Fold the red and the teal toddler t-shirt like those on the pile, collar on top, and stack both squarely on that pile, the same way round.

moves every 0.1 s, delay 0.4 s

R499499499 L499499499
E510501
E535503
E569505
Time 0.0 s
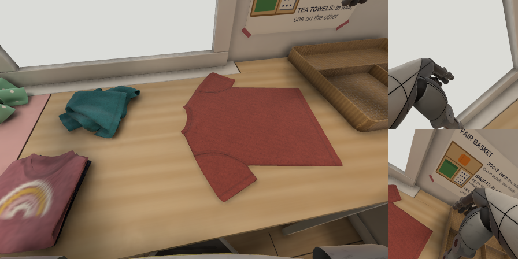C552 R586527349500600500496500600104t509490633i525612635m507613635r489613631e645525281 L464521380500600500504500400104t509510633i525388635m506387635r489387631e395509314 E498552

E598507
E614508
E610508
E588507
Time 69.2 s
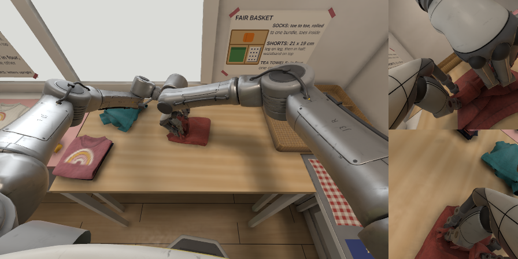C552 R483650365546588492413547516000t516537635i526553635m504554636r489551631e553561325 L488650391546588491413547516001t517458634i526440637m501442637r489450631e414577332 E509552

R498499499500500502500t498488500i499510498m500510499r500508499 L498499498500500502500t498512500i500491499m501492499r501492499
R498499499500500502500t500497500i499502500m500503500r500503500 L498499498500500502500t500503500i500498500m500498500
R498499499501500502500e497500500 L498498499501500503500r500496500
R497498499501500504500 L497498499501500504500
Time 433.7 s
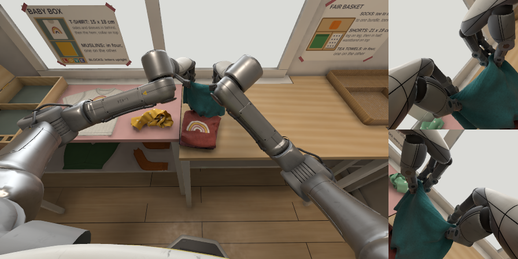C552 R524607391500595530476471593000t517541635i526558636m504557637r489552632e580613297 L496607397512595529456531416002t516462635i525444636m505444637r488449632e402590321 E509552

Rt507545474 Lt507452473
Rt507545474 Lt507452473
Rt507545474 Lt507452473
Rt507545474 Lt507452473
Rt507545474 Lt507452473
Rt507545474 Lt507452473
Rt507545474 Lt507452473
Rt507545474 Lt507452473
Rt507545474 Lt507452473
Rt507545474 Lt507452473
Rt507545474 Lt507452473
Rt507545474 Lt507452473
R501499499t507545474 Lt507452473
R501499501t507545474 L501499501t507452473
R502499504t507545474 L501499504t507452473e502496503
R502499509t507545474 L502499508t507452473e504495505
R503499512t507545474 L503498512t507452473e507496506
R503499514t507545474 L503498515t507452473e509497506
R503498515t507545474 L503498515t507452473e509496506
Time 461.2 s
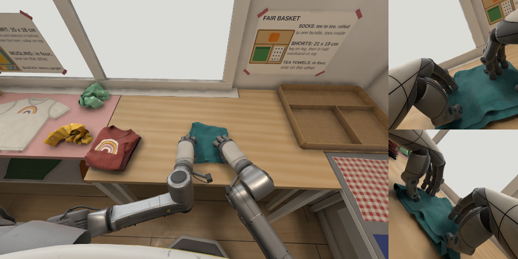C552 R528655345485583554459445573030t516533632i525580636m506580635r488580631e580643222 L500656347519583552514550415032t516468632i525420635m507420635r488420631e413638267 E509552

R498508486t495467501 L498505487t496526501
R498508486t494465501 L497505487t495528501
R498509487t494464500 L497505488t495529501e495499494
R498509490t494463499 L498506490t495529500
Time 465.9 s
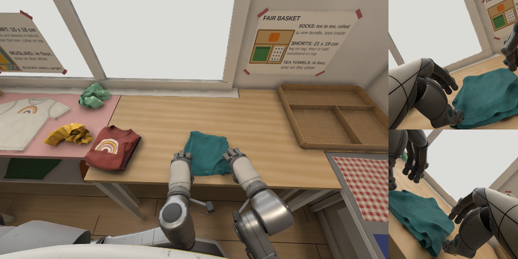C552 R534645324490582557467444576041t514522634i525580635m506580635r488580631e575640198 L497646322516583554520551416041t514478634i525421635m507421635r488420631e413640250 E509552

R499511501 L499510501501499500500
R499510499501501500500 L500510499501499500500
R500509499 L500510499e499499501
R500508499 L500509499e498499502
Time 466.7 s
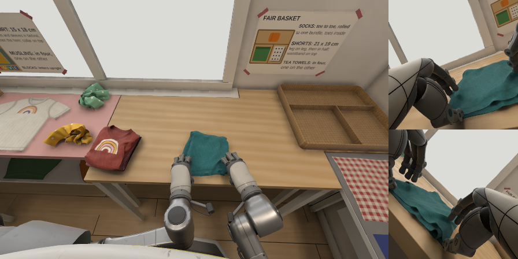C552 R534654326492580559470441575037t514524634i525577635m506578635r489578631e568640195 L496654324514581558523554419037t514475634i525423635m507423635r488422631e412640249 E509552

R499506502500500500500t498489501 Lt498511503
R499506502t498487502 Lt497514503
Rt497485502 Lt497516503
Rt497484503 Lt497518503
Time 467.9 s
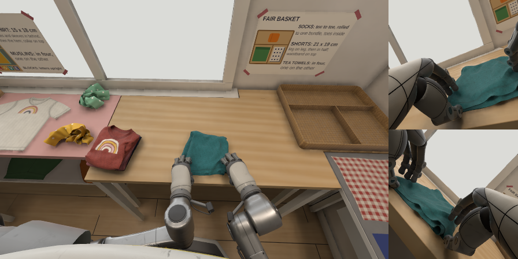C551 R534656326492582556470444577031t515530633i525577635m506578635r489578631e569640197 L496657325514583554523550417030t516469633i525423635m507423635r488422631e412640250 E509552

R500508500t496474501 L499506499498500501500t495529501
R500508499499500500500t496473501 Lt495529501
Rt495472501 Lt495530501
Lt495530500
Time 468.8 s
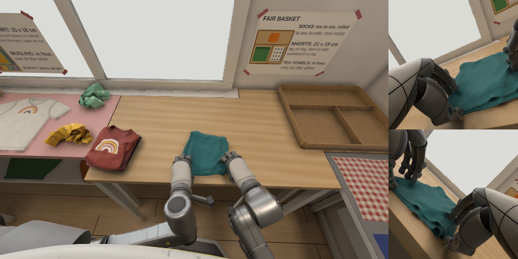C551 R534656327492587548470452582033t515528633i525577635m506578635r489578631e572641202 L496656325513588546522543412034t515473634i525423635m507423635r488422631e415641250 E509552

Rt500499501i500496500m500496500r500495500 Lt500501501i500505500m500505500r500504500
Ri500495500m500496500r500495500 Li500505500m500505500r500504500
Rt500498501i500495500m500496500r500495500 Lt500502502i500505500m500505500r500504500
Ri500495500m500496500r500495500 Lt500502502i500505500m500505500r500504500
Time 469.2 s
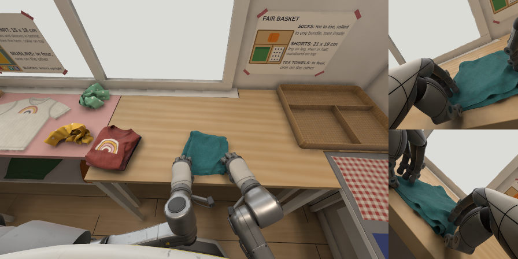C551 R534657327492588548470452583024t516533633i525573635m506574635r489573631e572641202 L496657325512588546522542412022t516466633i525428635m507429635r488427631e415641251 E509552

Rt500498502i500495500m500496500r500495500 Lt500501502i500505500m500505500r500504500
Ri500495500m500496500r500495500 Lt500500501i500506500m500505500r500504500
Rt500499502i500494500m500496501r500495500 Lt500499501i500506500m500506500r500504500
Rt500500501i500494499m500496500r500495500 Lt500499501i500506500m500506500r500504500
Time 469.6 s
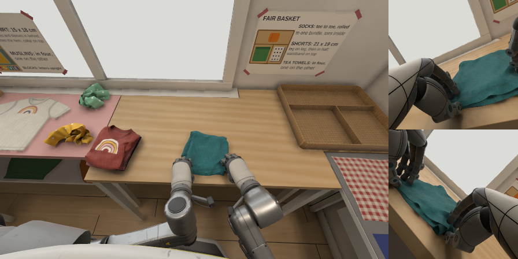C551 R534657327492588548470452583015t516537633i525567635m506569635r489566631e572641202 L496657325512588546522542412012t517462633i525435636m507435635r488432631e415641250 E509552

Rt500501501i500494500m500495500r500495500 Lt500499501i500506499m500506499r500504500
Rt500501501i500494500m500494500r500495500 Lt500498501i500507499m500507499r500504500
Rt500501501i500494500m500495500r500495500 Lt500497500r500504500
Rt500502501i499493498m500494500r500496500 Lt501496500r500504500
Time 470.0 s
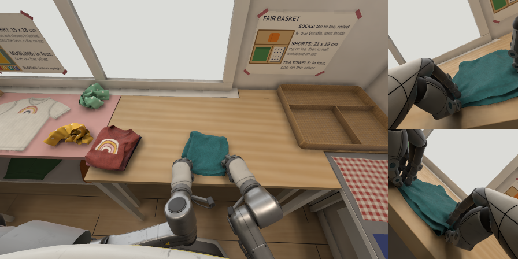C552 R534657327492587548470452583007t517539633i525562636m506564635r489560631e572641202 L496658325512588546522543412002t517459633i525441636m507441636r488437631e415641250 E509552

Rt500503500i499494498m500493499 Lt501495500m499503498r500505500
Rt500501500i499497499m500495499 Lt501494500r500505500
Rt502515495i497489496m499493496 Lt501491499i499503499m499506498r500504500
Rt504531486i494480491m499488493 Lt503478491i496513495m499512495
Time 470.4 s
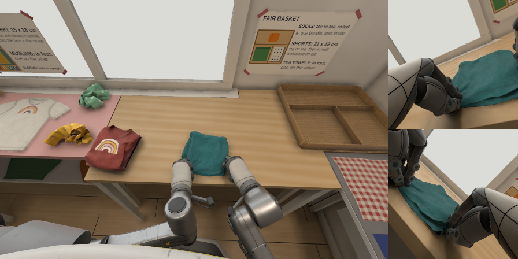C552 R534657327492587548470452582000t517542634i526557637m506558636r489554632e572641202 L496657325512588546522543412000t517457635i526447635m508444637r488442631e415641250 E509552

Rt506544474i492472485m499484490 Lt505462480i493521490m498517492
Rt506543475 Lt507455472i491525486m498519489
Rt505539477i491473486m500491495 Lt506456473i491524487
R500500500t504534479m500497499 L500501500t506457473
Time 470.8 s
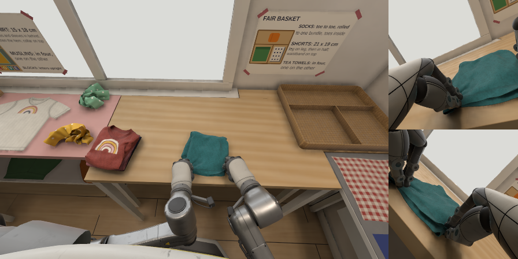C552 R534657327492587548470452582000t517542635i525555636m507557637r489551632e572641202 L496657325512588546522543412000t517455636i526447636m507443637r488447631e415641250 E509552

Rt504534478 L499501501t506460475
R499501501t504534478 Lt506460475i491527486
Rt504534478 Lt506460475
Rt504534478i490471485 Lt506460475
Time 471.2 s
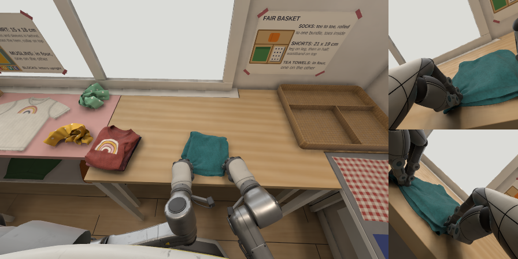C552 R534658327492587548470452583000t519551632i527555636m505544629r489551631e572641201 L496658325512588546522543412000t518451634i526446636m507445637r488448631e415641250 E509552

R499500500t504534478 L499501501t506460475
R499500501t504534478 Lt506460475
Rt504534478 Lt506460475m499516491
Rt504534478 Lt506460475
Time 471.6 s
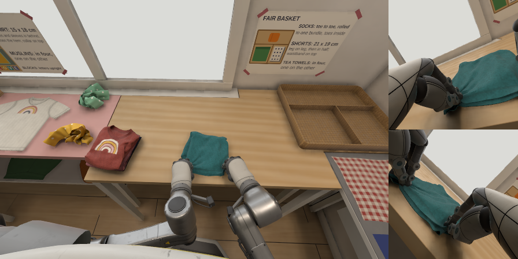C552 R533658327492587548470452583000t519551632i527556636m505543630r488550631e572641202 L496658325512588546522543412000t518450634i526446636m506446637r488448631e415641250 E509552

R500500500t504534478 L499501501t506460475
R500500501t504534478 Lt506460475
Rt504534478e506500503 Lt506460475
R499501501t504534478 L500501501t506460475
Rt504534478 Lt506460475
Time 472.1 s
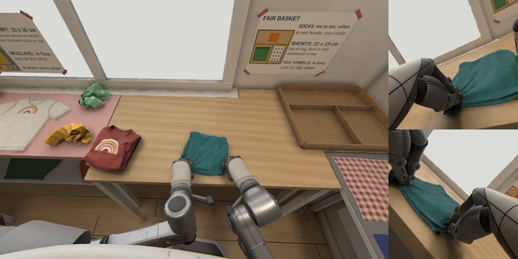C552 R533658327492588548470452583000t519551632i528556636m505543630r488550631e572642202 L496658325512588546522543412000t518450634i526446636m506447636r488448631e415641250 E509552

Rt504534478 Lt506460475
Rt504534478 Lt506460475
Rt504534478 Lt506460475
Rt504534478 Lt506460475
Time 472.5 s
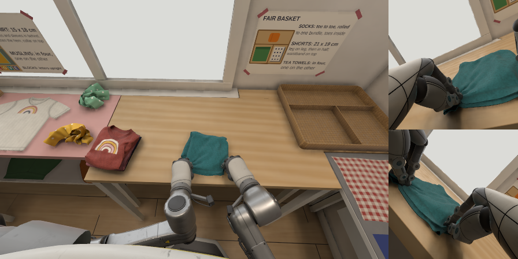C552 R533658328492588548470452583000t519551632i528556636m505543630r488550631e573642203 L496658326512588546522543412000t518450634i526446636m506447636r488448631e415641250 E509552

Rt504534478 Lt506460475
R500499500t504534478 Lt506460475
R500498500t504534478 L499499501t506460475
R500497501t504534478 L500497501t506460475
R500494501t504534478 L500494502t506460475
R501492502t504534478 L500491502t506460475e501500506
R501490502t504534478 L501490502t506460475e501500507
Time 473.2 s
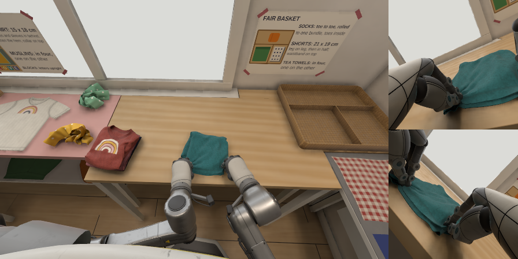C552 R533658328492588548470452583000t519551632i528556636m505543630r488550631e573642203 L496658326512588546522543412000t518450634i526446636m506447636r488448631e415641251 E509552

R500490502t504534478 L501490502t506460475
R500490502t504534478e505501507 L501490502t506460475
R500490502t504534478 L500490501t506460475
R501491502t504534478 L500490501t506460475
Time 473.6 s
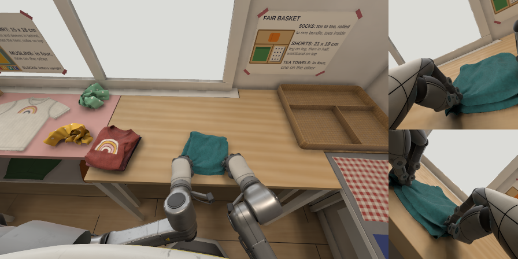C552 R533655329492588547470452583000t519551632i528556636m505543630r488550631e574642205 L496655327512588546522543412000t518450634i527446636m506448636r488448631e415641252 E509552

R500492501t504534478 L500492502t506460475
R500494501t504534479 L501494501t506460475
R500496500t504534479 L500495500t506460475
Rt504534478 Lt506460475
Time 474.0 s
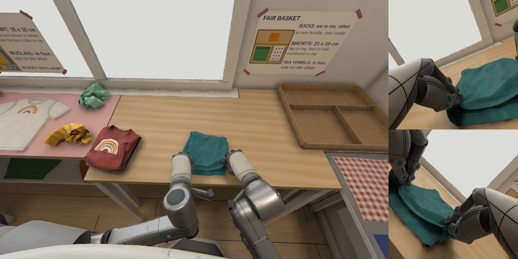C552 R533651330492588548470452583000t519551632i528556636m505543630r488550631e575642207 L496651328512588546522542412000t518450634i526446636m506447637r488448631e416641253 E509552

R500499499t504534478 Lt506460475
Rt504534478 L500500499t506460475
Rt504534479 Lt506460475
Rt504534479 Lt506460475
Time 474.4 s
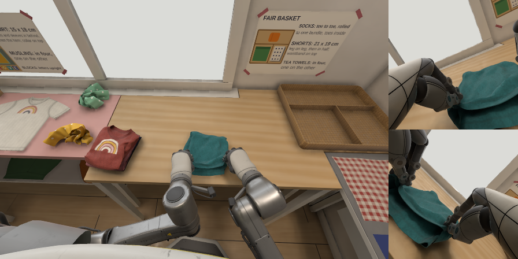C552 R534649331492588548470452583000t519551632i528556636m505543630r488550631e576643209 L496648329512588546522542412000t518450634i527446636m506447637r488448631e417641254 E509552

Rt504534478 Lt506460475
R500497500t504534478 L500497501t506460475
R500495502t504534479 L501493502t506460475
R501491504499500500500t504534479 L501489505499501500500t506460475
R501488505t504534479 L502486508t506460475e504499513
R502487507499500500500t504534478 L502483510499501500500t506460475e506499516
R502487508t504534478 L503482510499502500500t506460475e508499516
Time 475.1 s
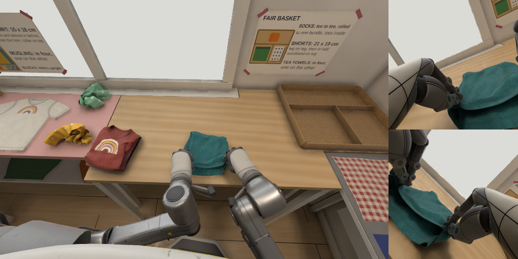C552 R534648331492588548470452583000t519551632i528556636m505543630r488550631e576643210 L496648329512588546522543412000t518450634i527446636m506447637r488448631e417641255 E509552

R502486509499500500500t504534479 L503482511499502501500t506460475e509499517
R502486510498500500500t504534479 L503482512499501501500t506460475e509499517
R502487510498501500500t504534479 L503483513499501500500t506460475e509498518
R502487511t504534478 L503484513499502500500t506460475
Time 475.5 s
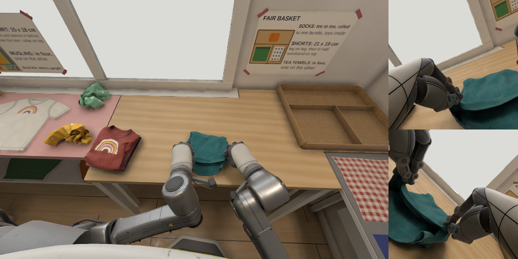C552 R534644334492588546470454583000t519552632i528556636m505543630r488550631e578643215 L497642333513589544520541411000t518450634i527446636m506447636r488448631e419641259 E509552

R502487512499501500500t504533478 L502484514499502501500t506460475
R503487512498501500500t504533479 L503484515498502501500t506460475
R503488513498501500500t504533479 L503485516498502500500t506460475
R503489514499501500500t504533479 L503486516499502500500t506460475
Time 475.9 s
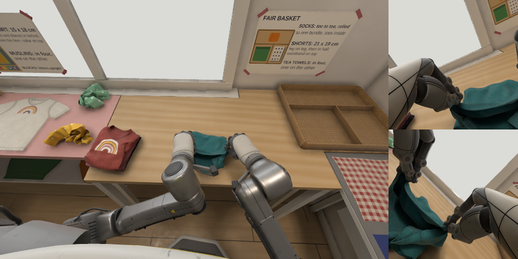C552 R535638338492589544471456585000t519552632i528556636m505543630r488550631e579644223 L498634339513590542518539410000t518450634i527446636m506447636r488448631e423640266 E509552

R502490514499501500500t504533479 L504487516499502500500t506460475e505493521
R502491514499502500500t504533479 L503487517499502501500t506460475
R503491515498502500500t504533479 L503489517499502501500t506460475
R503492515498501500500t504533479 L503491517499502500500t506460475
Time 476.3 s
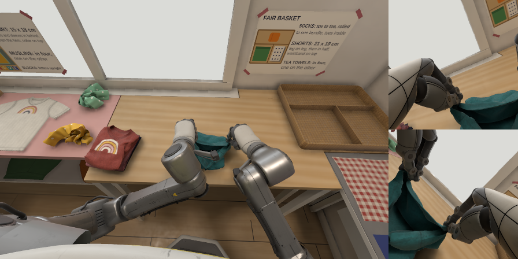C552 R536633344493590542472458586000t519552632i528556636m505543629r488550631e579643233 L499628346514591539515537408000t518450634i527446636m506447636r488448631e427639274 E509552

R503493515498501500500t504533479 L504492518499502500500t506460475
R503494514498501500500t504533479 L504491518498502501500t506460475
R503494515498501500500t504533479 L504492518498502501500t506460475
R504494516498501500500t504533479 L504493519498502501500t506460475e503491519
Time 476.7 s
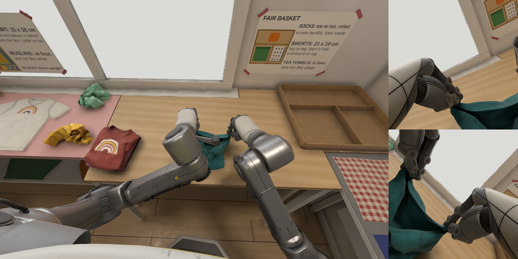C552 R538630351493592540473460588000t519552632i528556636m505543629r488550631e579642243 L501624353514592536512535407000t518450634i527446636m506447636r488448631e430636283 E509552

R503494516498501500500t504533479e510492522 L503493520t506460475e502490519
R503495516498501501500t504533479e512491521 L503494520499502500500t506460475
R504496515t504533479 L504495519498502500500t506460475
R503497514499501500500t504533479 L504495517498502501500t505462476m499509494
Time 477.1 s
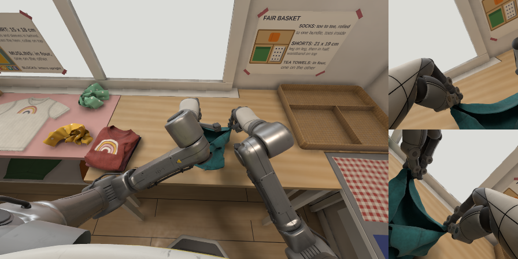C552 R539628358494593536475463589000t519552632i528556636m505543629r488550631e579640252 L503621362514593533508532406000t518450634i527446636m506447636r488448631e432633290 E509552

R503497512499501500500t504533479 L502497513t505462476
R502497508499501500500t504533479 L501498509500501500500t505462476m500501499
R500498503t504533479 L501498505t505462476
Rt504533479 Lt499505501i498501499m501486506r500496500
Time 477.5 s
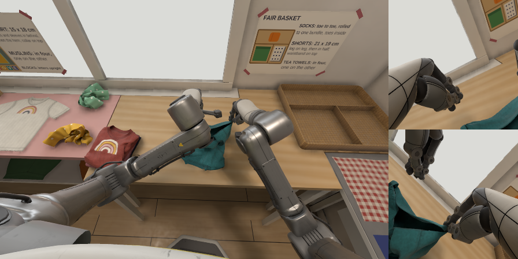C552 R540626365493594534476466591000t519552632i528557636m505543629r488550631e582637260 L505619371514595529506529404000t519448633i527445636m505460629r488448631e434629297 E509552

R500499499t504533479 L500499499500500500500
Rt504533479 Lr500497500
Rt504533479 Lt501495498i498506498m500495502
Rt504533479 Lt502490495i497509496m500497501
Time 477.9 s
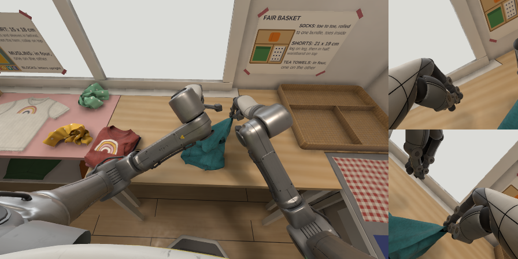C552 R541626368494594532477467591000t519552632i528557636m505543629r488550631e582635264 L505618374514595528504528404000t519448633i527445636m505459629r488448631e435627300 E509552

Rt504533479 Lt501494497i498508497m500496502
Rt504533479 Lt500498498i499506498m500495502
Rt504533479 Lt500502500i499504499m500494503
Rt504533479 Li499503499
Rt504533479 L500499498500501500500t500502500i499502499m500493503r500499500
Rt504533479 L500499496501503500500t498512502i501492502m501484505r500490501
R500499499499500500500t504533479 L499500494502506499500t495528502i502479502m501471505r500477501
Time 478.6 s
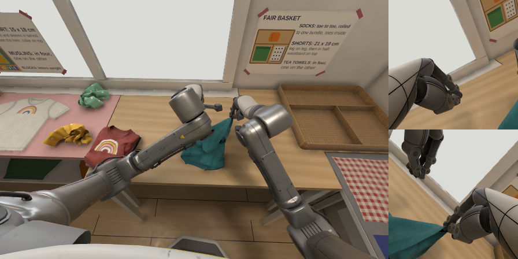C552 R541626368494594533477467591000t519552632i528557636m505543629r488550631e582635264 L505618374514595528504528404000t519450632i527443636m506452632r488445631e435627301 E509552

Rt504533479 L499501491502510499500t495533500i501472500m500473501r500473500
R499499499499500500500t504533479 L500501490503514500500t496524499i499478499m500484499r500482499
R499499499499500500500t504533479 L501502489503516499500i497488498m500488499r500489499
R500499500499500500500t504533479 L501503487503516499500t499503500e471498494
R500499500498500500500t504533479 L501503487504516499500
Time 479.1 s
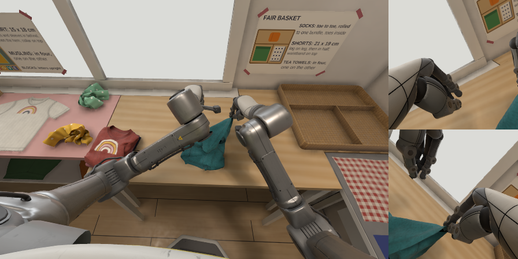C552 R541626368494595532477467592000t519552632i528557636m505543629r488550631e582635264 L505619373515595529500529404012t516463634i528434638m506435637r488434632e433627300 E509552

Rt504533479 L501503488504517499500
R500499499499500500500t504533479 L502503488503517499500
R500499499499500500500t504533479 L503503488503517499500t500499500i500501499
R500498499499500500500t504533479 L503504488503517499500
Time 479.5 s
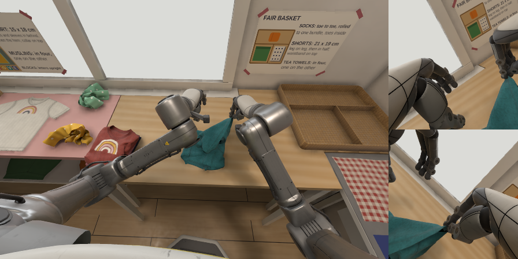C552 R541626368494595530477469592000t519552632i528557636m505543629r488550631e582635265 L506620369522593529479533408057t513486633i525413636m506414636r488414631e422627297 E509552

R500498499499500501500t504533479 L503504488503517498500
R500499499498500501500t504533479 L503505489503516498500
Rt504533479 L504505489503516499500
R501499499499500500500t504533479 L504505489503517498500
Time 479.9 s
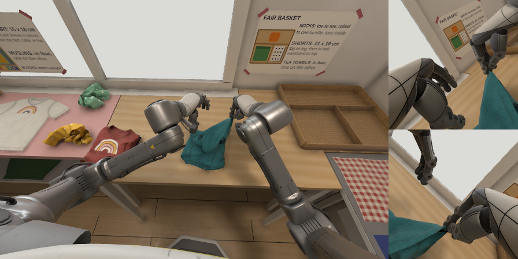C552 R541626368494596528476471593000t519552632i528557636m505543629r488550631e583634266 L508621364529592528457538418057t513486634i525413636m506413636r488413631e411625294 E509552

Rt504533479 L504505489503517497500
R500499499499501500500t504533479 L505506490503517497500
Rt504533479 L505507490503517497500
R500499499499500500500t504533479 L506507490503517497500
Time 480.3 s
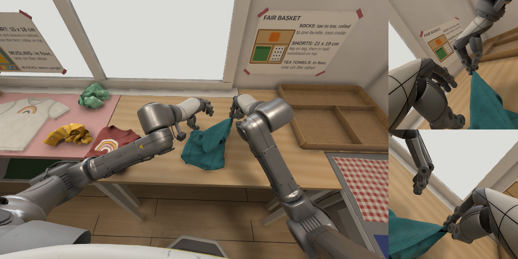C552 R541626368493596526477473593000t519552632i528557636m505543629r488550631e583634268 L510623359537590524439543433056t513485634i525413635m506413636r488413631e402620294 E509552

Rt504533479 L506507490503516497500
R501499500499500500500t504533479 L507507490503516497500
R501499499499500500500t504533479 L508508489503517496500
R501499499499500500500t504533479 L508509490503517497500
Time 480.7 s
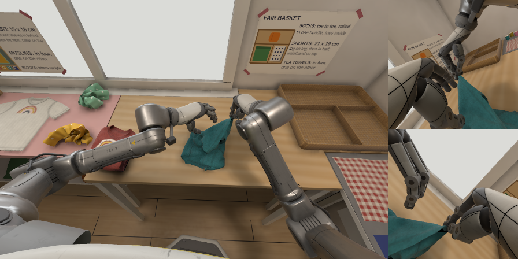C552 R541626368493597525477474594000t519552632i528557636m505543629r488550631e582634268 L512626355546587518426548453056t513485634i525413635m506413636r488413631e393612297 E509552

Rt504533479 L509508490502517497500
R500499499499500500500t504533479 L510509490502517497500
Rt504533479 L509509492503516497500
R501499499499500501500t504533479 L507509494503514498500e537428548
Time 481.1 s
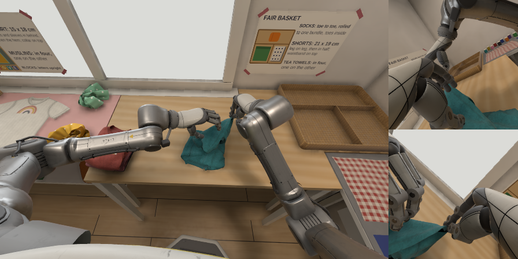C552 R541626368493597523477476594000t519552632i528557636m505543629r488550631e582633269 L516630350553584510419554475056t513485634i525413635m506413636r488413631e388600305 E509552

Rt504533479 L506507494502513499500e539450535
Rt504533479 L506505494501511500500
Rt504533479 L504503495501508500500
Rt504533479 L502502496
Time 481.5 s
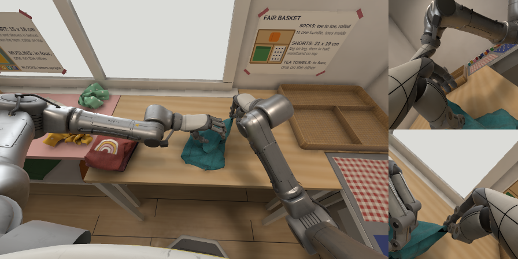C552 R541626368493597522477477595000t519552632i528557636m505543629r488550631e583633270 L520634345559581500419559498056t513485634i525413635m506413636r488413631e393574324 E509552

Rt504533479
Rt504533479
Rt504533479
Rt504533479 L501499499
